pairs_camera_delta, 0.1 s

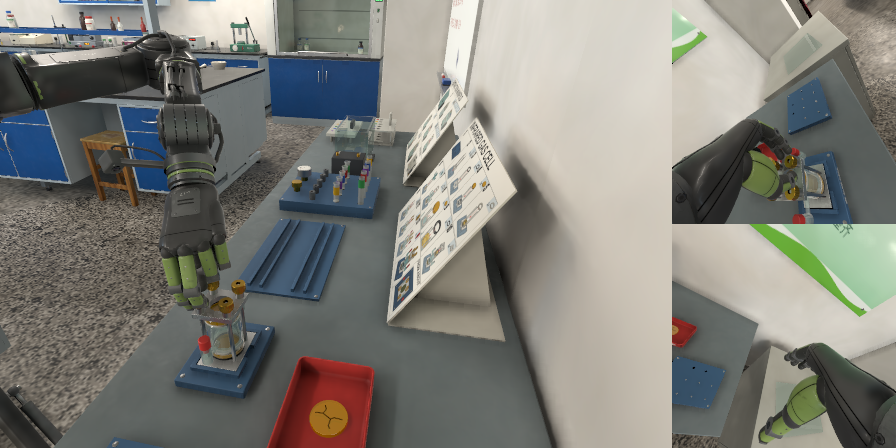R -298 15 56, -2 88 48, 90 22 -38, 96, tips 15 -12 123, 21 106 124, 4 106 125, -13 107 122, -28 104 102. L -184 90 517, 11 90 42, -15 -40 90, 24, tips 15 -27 124, 23 -67 125, 6 -66 125, -10 -40 66, -22 -39 59. Base. Camera 467, 1 -88 -48

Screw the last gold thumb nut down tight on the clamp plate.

R: position x=+0 y=+0 z=+0 | L: position x=-1 y=-1 z=-1 rotation rx=+0.2 ry=-12.3 rz=-6.6 grip=+1 thumb thumb_x=+0 thumb_y=+0 thumb_z=+0 index index_x=+0 index_y=+0 index_z=+0 middle middle_x=+0 middle_y=+0 middle_z=+0 ring ring_x=+0 ring_y=+0 ring_z=+0 little little_x=+0 little_y=+0 little_z=+0 | base forward=+0 left=+0 turn_left=+0.0
